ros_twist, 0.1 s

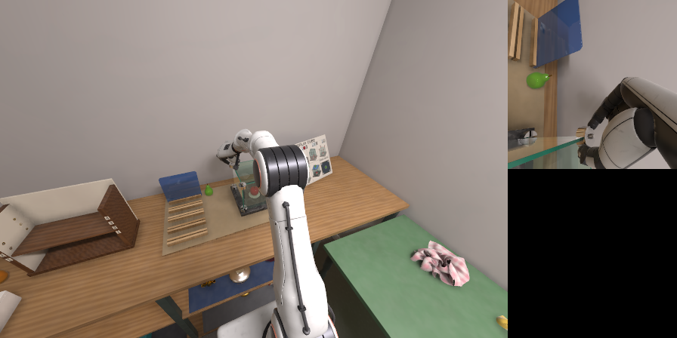R 845 -44 229, 40 -31 -86, 67 74 4, 18, tips 20 38 176, 21 92 178, 9 64 89, -15 61 80, -31 59 72. Base. Camera 24 126 791, 76 -28 -59, -35 -94 0

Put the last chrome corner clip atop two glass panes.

twist: {linear: {x: 0.000, y: 0.000, z: 0.000}, angular: {x: 0.00, y: 0.00, z: 0.00}}
gripper: {position: 0.019}
thumb: {thumb_x: -0.006, thumb_y: -0.013, thumb_z: 0.001}
index: {index_x: -0.001, index_y: 0.014, index_z: 0.001}
middle: {middle_x: 0.000, middle_y: 0.000, middle_z: 0.000}
ring: {ring_x: 0.000, ring_y: 0.000, ring_z: 0.000}
little: {little_x: 0.000, little_y: 0.000, little_z: 0.000}
cmd_vel: {linear: {x: 0.000, y: 0.000}, angular: {z: 0.00}}
